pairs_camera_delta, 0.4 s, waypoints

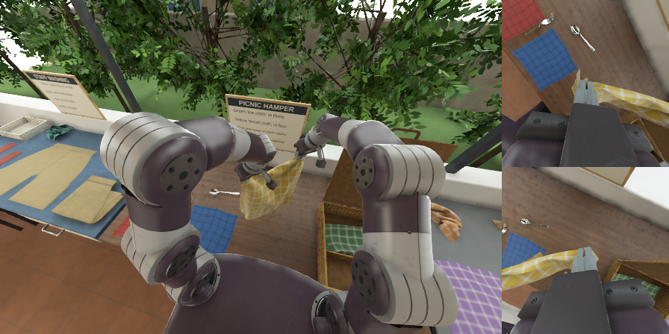R 203 -48 709, -14 33 93, 94 -26 24, 3. L -21 37 637, -21 37 91, 84 -41 36, 2. Base. Head 15 48. Camera 882, 0 -67 -74

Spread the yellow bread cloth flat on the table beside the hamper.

R: position x=+2 y=+6 z=+7 rotation rx=+1.4 ry=+4.7 rz=+6.1 grip=+3 | L: position x=-1 y=+6 z=+6 rotation rx=+1.6 ry=-9.2 rz=-8.4 grip=-2
